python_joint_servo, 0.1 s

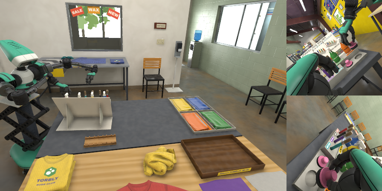R joints 94 29 -78 123 44 -94 59, 474 6 129, 21 -18 -96, 90 41 11, 21, tips 15 30 124, 23 65 125, 7 66 125, -10 43 56, -22 42 51. L joints 119 55 -122 57 -5 87 82, 564 301 159, 1 -50 -86, -4 86 -50, 36, tips 14 -22 124, 23 -72 125, 7 -73 125, -10 -40 67, -21 -39 60. Torso joints 185. Base. Camera 1382 -1326 806, -12 90 -41, 99 14 4
right.servo_j([1.642, 0.511, -1.362, 2.154, 0.761, -1.639, 1.022])
right.gripper.move(0.021)
right.move_thumb(0.015, 0.030, 0.124)
right.move_index(0.023, 0.065, 0.125)
right.move_middle(0.007, 0.066, 0.125)
right.move_ring(-0.010, 0.043, 0.056)
right.move_little(-0.022, 0.042, 0.051)
left.servo_j([2.076, 0.966, -2.133, 0.996, -0.079, 1.520, 1.428])
left.gripper.move(0.036)
left.move_thumb(0.014, -0.022, 0.124)
left.move_index(0.023, -0.072, 0.125)
left.move_middle(0.007, -0.073, 0.125)
left.move_ring(-0.010, -0.040, 0.067)
left.move_little(-0.021, -0.039, 0.060)
torso.move(0.185)
base.move(0.000, 0.000, 0.000)

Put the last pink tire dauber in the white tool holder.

right.servo_j([1.613, 0.516, -1.390, 2.133, 0.714, -1.600, 1.019])
right.gripper.move(0.006)
right.move_thumb(0.016, 0.045, 0.119)
right.move_index(0.022, 0.058, 0.123)
right.move_middle(0.006, 0.060, 0.122)
right.move_ring(-0.011, 0.042, 0.056)
left.move_thumb(0.015, -0.022, 0.124)
left.move_index(0.023, -0.071, 0.125)
left.move_middle(0.006, -0.072, 0.125)
